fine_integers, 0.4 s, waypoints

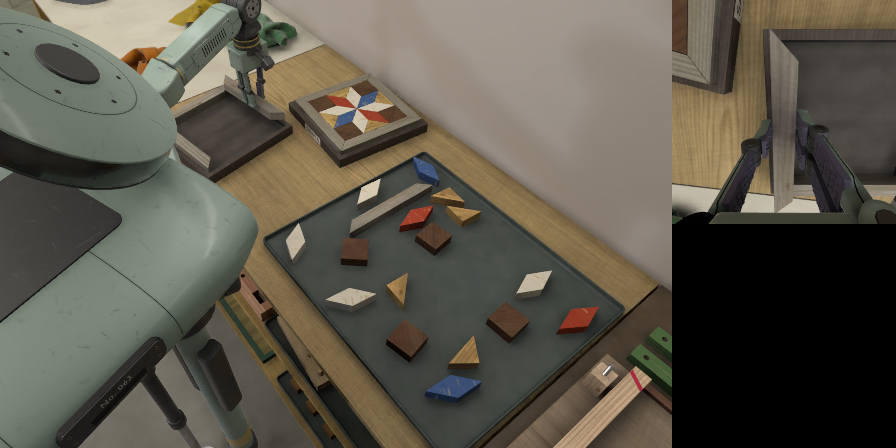R 762 334 79, 0 0 -100, -98 18 0, 27. Base. Camera -64 -473 882, 54 36 -76, 55 -83 -1
76176,33424,7900,20059,-24177,9,2655,0,0,0

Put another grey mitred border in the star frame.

76160,33463,6247,20067,-24177,7,0,0,3,0
